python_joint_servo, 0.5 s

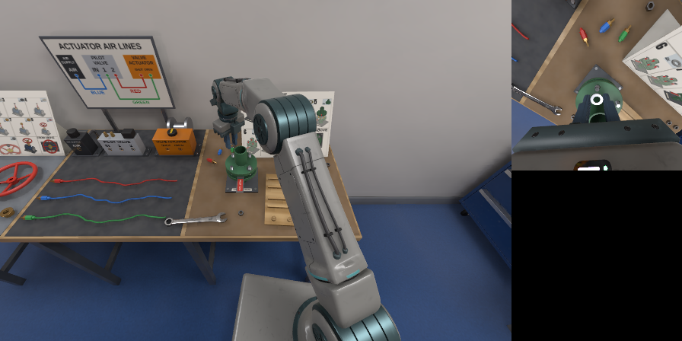R joints -30 49 5 63 -4 69 -19, 611 347 185, 0 0 -100, 80 -60 0, 23. Torso joints 534. Base. Camera 1 162 741, 65 10 -75, 14 -99 0
arm.servo_j([-0.516, 0.857, 0.090, 1.092, -0.071, 1.196, -0.332])
arm.gripper.move(0.023)
torso.move(0.534)
base.move(0.000, 0.000, 0.000)

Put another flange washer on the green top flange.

arm.servo_j([-0.515, 0.863, 0.090, 1.098, -0.072, 1.181, -0.332])
arm.gripper.move(0.000)
